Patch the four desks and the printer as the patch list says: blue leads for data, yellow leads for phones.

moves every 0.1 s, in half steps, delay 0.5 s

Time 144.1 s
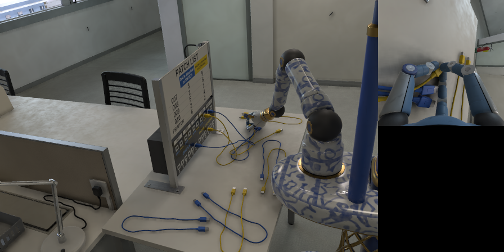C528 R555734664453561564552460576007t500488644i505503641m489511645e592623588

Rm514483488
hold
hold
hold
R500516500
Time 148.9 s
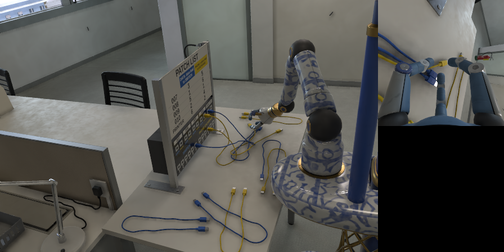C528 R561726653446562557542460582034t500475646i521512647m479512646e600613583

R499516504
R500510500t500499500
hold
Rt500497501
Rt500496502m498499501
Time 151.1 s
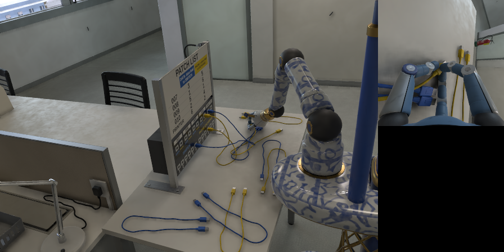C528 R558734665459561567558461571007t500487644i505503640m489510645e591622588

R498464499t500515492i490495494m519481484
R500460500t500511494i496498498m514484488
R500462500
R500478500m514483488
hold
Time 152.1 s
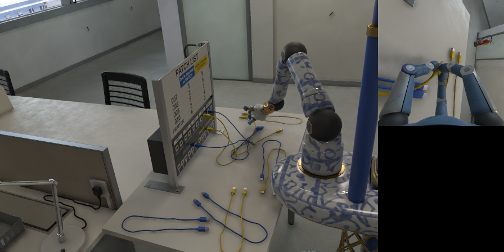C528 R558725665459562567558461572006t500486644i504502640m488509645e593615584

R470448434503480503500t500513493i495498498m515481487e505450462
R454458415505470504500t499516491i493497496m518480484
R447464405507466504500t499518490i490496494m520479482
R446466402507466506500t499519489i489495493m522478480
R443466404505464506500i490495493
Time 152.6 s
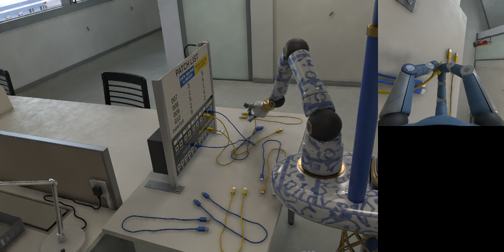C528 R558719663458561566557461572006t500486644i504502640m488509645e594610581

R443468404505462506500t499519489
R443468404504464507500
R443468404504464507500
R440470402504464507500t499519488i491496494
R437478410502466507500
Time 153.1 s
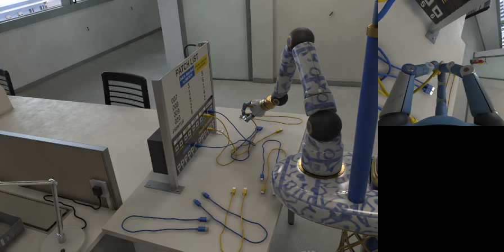C528 R546707640440557557539458582006t500487644i503502640m488509645e595598571

R433502438502472507500
R433526472502482507500t499519489i492496495m522477479
R442538497500490506500t499517490i495498497m519478482
R455538510501496504500t499514492i499500500m516480485
R465536512t499516491i496499498m518478483
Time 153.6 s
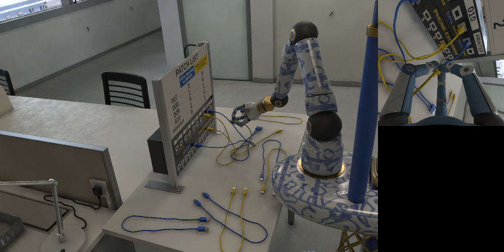C528 R531698613422551537513456589006t500487644i503502640m488509645e595591563

R469534514501500502500t499519489i493497496m521477480
R471530514t499520488i492496495m522476478
R473528513501500502500t499517490i495498497m519477481
R474526511t499515491i498500499m517478483
R476526510499502502500t500512494i492496495m517488489
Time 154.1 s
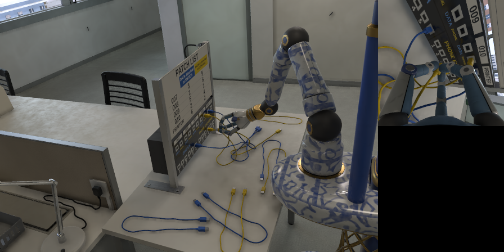C528 R515703606415546526502455589006t500487644i503502640m488509645e589598570

R481520507
R488514507
hold
R498502501
hold
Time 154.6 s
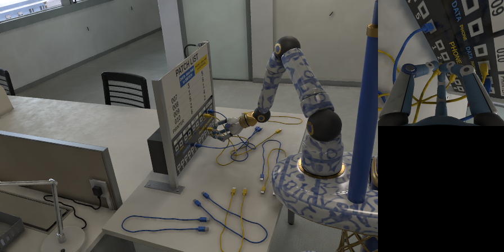C528 R507712609414544526503454589006t500487644i504502640m488509645e584608577

hold
hold
R489494503500504500500
R479492506500508500500
R479494506
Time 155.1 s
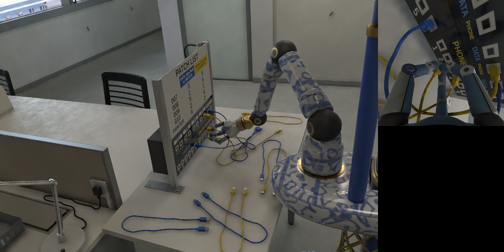C528 R504715611414544526504454589006t500487644i504502641m488510645e582611579

R488498505
R490500505
R491500503
R491498503
R493498502
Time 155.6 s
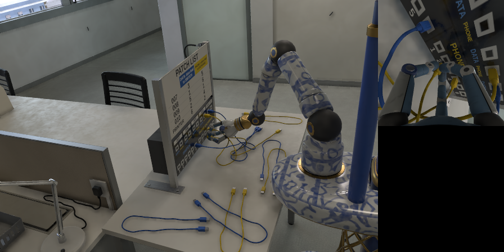C528 R501714611415544529506454589006t500487644i504502641m488510645e580611579

R493500502t500514493i491495493m518486487
Rt500516492i489493492m521485485
R496500501t500518490i487492490m524484482
Rt500519489i486492489m525483481
R496500501
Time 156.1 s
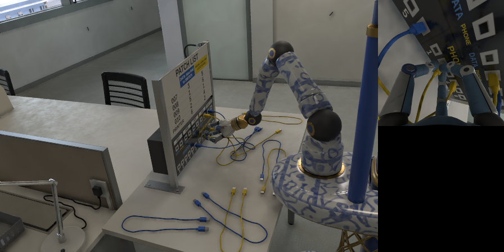C528 R499714613415544529507454589006t500487644i503502640m488510645e579611579

R491500503
R486500504
R484500504
R486500504
R488500505
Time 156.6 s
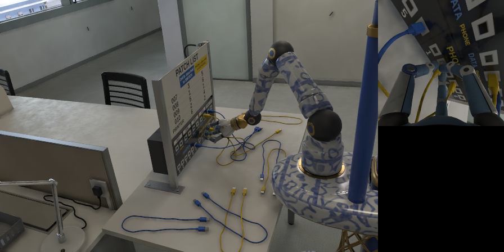C528 R498714613415544529507454589005t500487644i503502640m489510645e579611578

hold
hold
R486502504
Ri487493491
hold
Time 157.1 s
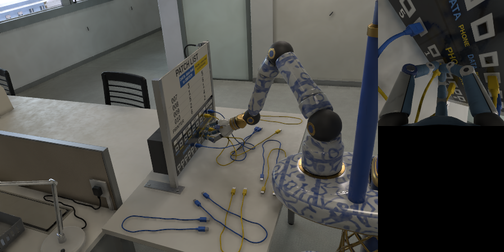C528 R497714613415544529507454589005t500488644i503502640m488510645e578611578

hold
R491500502t500510495i493496496m514491492
R496500501t500501500i499500500m501500500
R498502499t500499500i501500500m499500500
R501502498t500499500i501501500m499500500
R511500493501502498500
R520500489501504498500m501499499
R527500487498508499500i501500500
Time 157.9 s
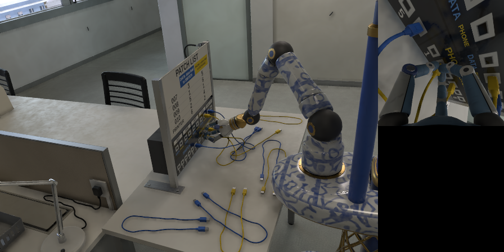C528 R497714613415544529507454589005t500487644i502501640m488509645e578611578

R526502489498510499500
R516504494499510498500
R505504497499508498500t500498500i506503503m499499500
Rt500497501i509505505m498499501
Rt500496501i510506505
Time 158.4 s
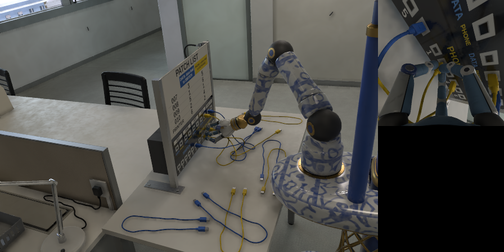C528 R500714612416544531509454588009t500485645i503502640m486511646e579610578

Rt500497501i508505504m498500501
Rt500498501
Rt500501501i501501502m501499501
Rt500503501i498499501m503498500
Rt500504500m504498500
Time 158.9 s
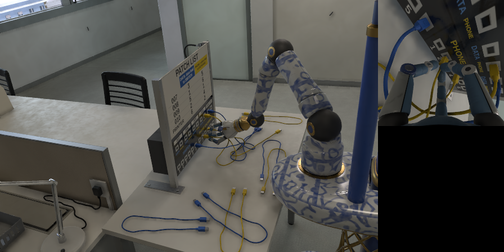C528 R503715611419546536514455588012t500484645i508504642m486509645e578609577

Rt500505500i496498500m504497500
Rt500505500i496497500m504497500
Rt500504498i495497497m505497497
Rt500510495i487493493m513493492
Rt500515492i481489488m520489487
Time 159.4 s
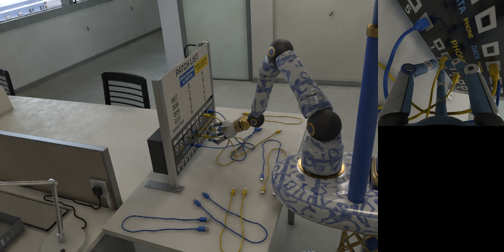C528 R503715611419546536514455588017t500483647i514508647m486508647e578609577

Rt500512494i485491491m517490489
Rt500507497i493495496m511494494
Rt500502500i499499500m505497498
R498502501t500502499
R495500503
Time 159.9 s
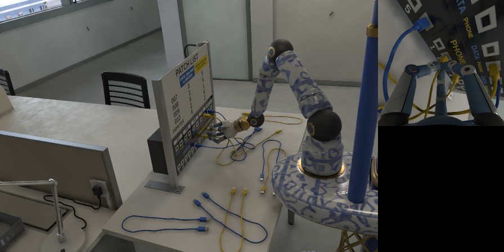C528 R503715611419546536514455588002t500491645i506504643m491505645e578609577

R491500503t500503498i498499499
R488500505
R486500504
R484500506t500504498m507497496
R481500507t500506498i497498499m508496496
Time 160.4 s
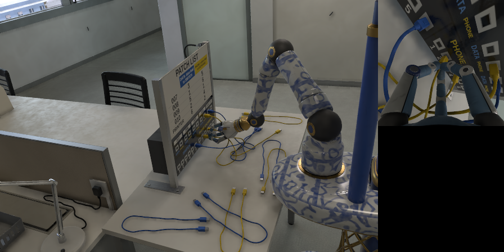C528 R503715611419546536514455588002t500490646i505503644m491505646e578609577

R483500507i496498498m510496495
R483500507
R481500507t500504498i501501501m508497497
hold
hold
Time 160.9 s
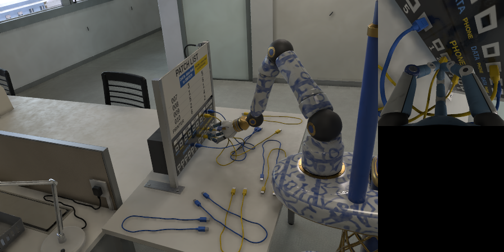C528 R502715611419546536514455588002t500489645i504502643m490505646e577609577

Rt500505498
hold
hold
R480500504
R479500506
R477500506501500502500
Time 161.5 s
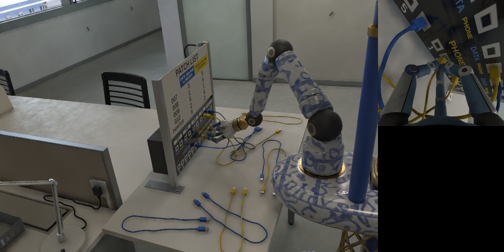C528 R502715612419547536514455588001t500489646i502501641m489504646e577609576

R477500506
hold
R479500506
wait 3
R489502503
R496502501t500500499i506503503m505498497
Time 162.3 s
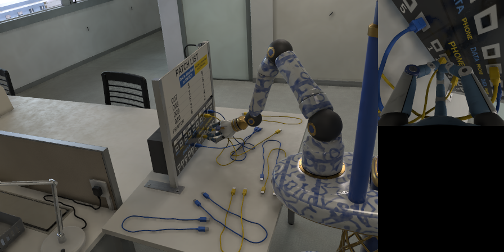C528 R501715612420547537515455588002t500489646i502501641m488505647e576609576

R498502499t500492501i514507505m497503499
R501502498t500486501i519510505m491506499
R503500497t500486501i521511506m489506500
R505498497t500492501i521511506
R512492495499500498500t500497500i508504502m496502501
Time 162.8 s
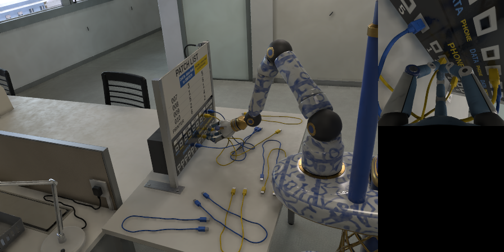C528 R500715612419546537515455588002t500490646i502502641m488506647e576609576

R519480491497500495500i501501500m499501500
R534466485496500493500i498499500
R548454479495500488500
R561440472494502486500i499499500
R571430471493504483500
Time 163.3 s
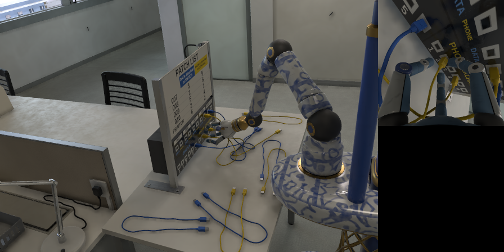C528 R502715612419546537514455588035t500475647i523513647m479512646e577609577

R581438481491518483500
R585456494490536484500
R574484512492552491500
R559506526495560494500
R552518535497564497500
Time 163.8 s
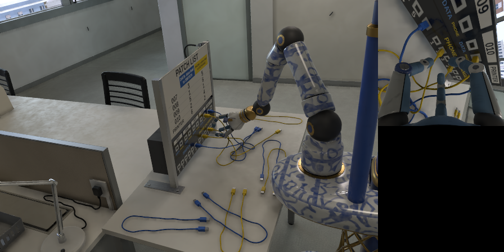C528 R516701606426557535511458590035t500475647i522513647m479513646e587591561

R552518535499568498500
R554520535501568498500
R552520536500566500500
R552522536502568501500
R552522536504568499500
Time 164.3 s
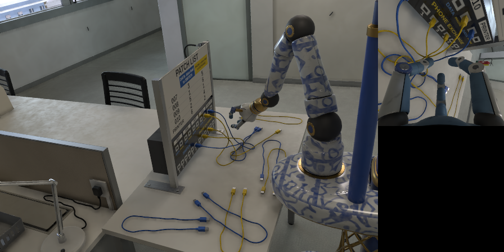C528 R534697609449564557543462582035t500475647i522513647m478513646e587582548

R551520538505568497500
R552520541505568497500
R551520540504566499500
R551520540502566499500e462544537
R551520540502566499500e474548546
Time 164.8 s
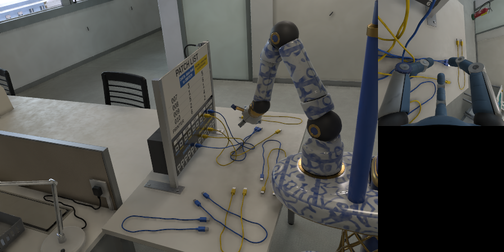C528 R550702620490564576582462542035t500475647i522513647m478513646e574585547

R552522541501566498500
R552524541500566500500
R552530541500562500500
R548548535500548500500
R538562526500528500500
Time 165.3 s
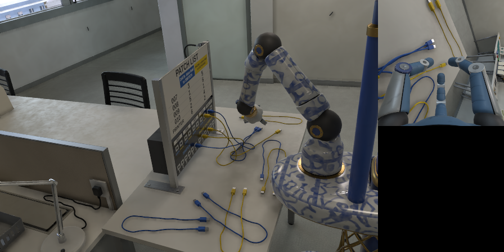C528 R565707631537562569591461486035t500475647i522513647m478513646e561595553

R526556516500514500500
R514544508
R507524504
hold
hold
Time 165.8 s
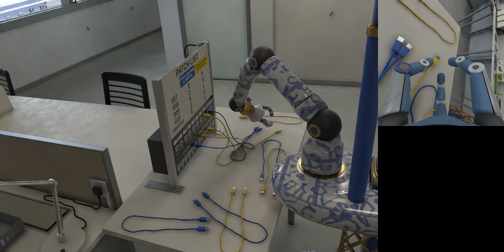C528 R579717640567562541571460442035t500475647i522513647m478513646e559611569

hold
hold
R524512497500484500500i499500500
R547524491502470501500t500504499i494497498m505497499
R539530489499476502500t500502500i498499500m501499500
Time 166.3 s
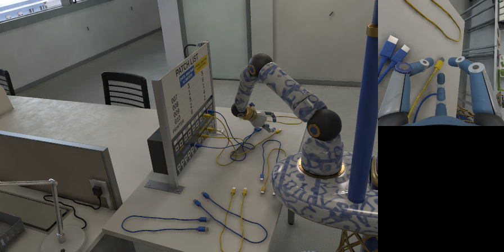C528 R582725642569562538569460440035t500475647i522513647m478513646e558620575

R519530493t500505499i494496498m505497498
R507524498500498500500t500499501i501501501m499501501
R502516501
R500508500i503502501
hold
Rm498500500
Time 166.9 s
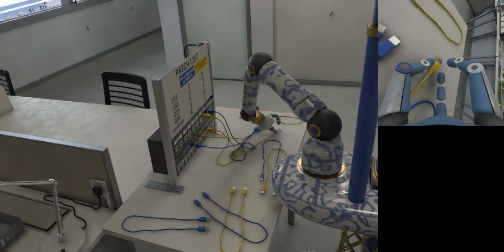C528 R589729641562562548577461450029t500477646i519511646m481511646e558619573

Rt500496501m497500500
Rt500500501i497498500m501498500
R501508498t500507501i492495500m506495501
Rt500510501i489494500m508494501
R502508499t500502499i494496497m504496498
R502506501t500509494i484491490m514490490
R502506501t500516489i478487482m523483481
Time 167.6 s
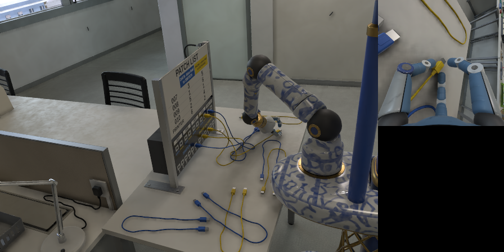C528 R590733641562562549578461451029t500479646i520512647m481512646e557621574

Rt500519489i478487483m524483481
R501504498i483490488m523482482
R500506500i485492490
Ri486492491
Rm522482482
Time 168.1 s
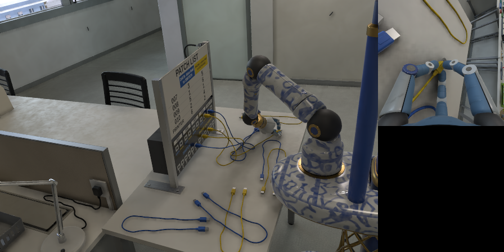C528 R590734641562562549578461451011t500486645i509505644m488510646e556622574

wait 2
R500500500m522481481
R500492500
R500478500
R500464500i489493492m522480481
R500460500t500514493i496497498m517484487
R500464500t500513493i498498499m515484488
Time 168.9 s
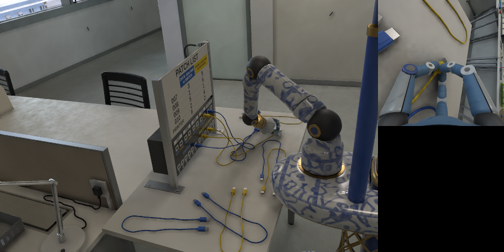C528 R590734641562561549578461451005t500488644i504502640m489510645e556622574

R500478500
hold
hold
hold
R497484497
